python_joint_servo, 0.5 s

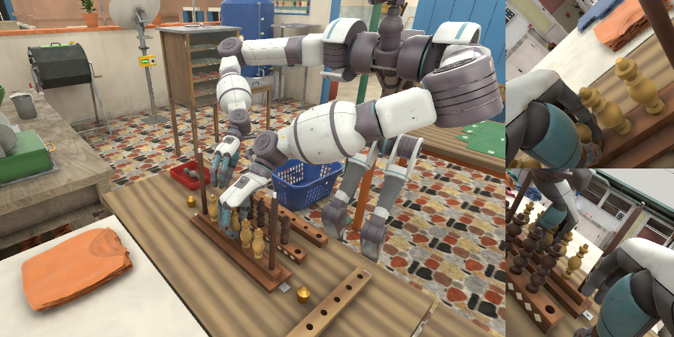R joints 106 75 -111 124 -12 -30 95, 670 -271 81, 43 17 -89, 83 31 46, 45, tips 21 25 153, 34 91 155, 9 91 155. L joints 121 15 -118 95 41 -65 94, 799 -78 61, 14 12 -98, -99 10 -13, 3, tips 22 -47 152, 33 -72 154, 9 -69 153. Torso joints 436. Base. Camera 1247 396 623, -65 -59 -49, -67 74 0
right.servo_j([1.858, 1.310, -1.937, 2.157, -0.206, -0.516, 1.659])
right.gripper.move(0.045)
right.move_thumb(0.021, 0.025, 0.153)
right.move_index(0.034, 0.091, 0.155)
right.move_middle(0.009, 0.091, 0.155)
left.servo_j([2.112, 0.264, -2.066, 1.656, 0.717, -1.133, 1.645])
left.gripper.move(0.003)
left.move_thumb(0.022, -0.047, 0.152)
left.move_index(0.033, -0.072, 0.154)
left.move_middle(0.009, -0.069, 0.153)
torso.move(0.436)
base.move(0.000, 0.000, 0.000)

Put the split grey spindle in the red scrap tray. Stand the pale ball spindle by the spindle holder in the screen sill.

right.gripper.move(0.051)
right.move_thumb(0.021, 0.022, 0.153)
right.move_index(0.034, 0.094, 0.155)
right.move_middle(0.009, 0.094, 0.155)
left.servo_j([2.110, 0.264, -2.066, 1.655, 0.715, -1.132, 1.645])
left.gripper.move(0.005)
left.move_thumb(0.022, -0.046, 0.152)
left.move_index(0.033, -0.073, 0.154)
left.move_middle(0.009, -0.070, 0.153)
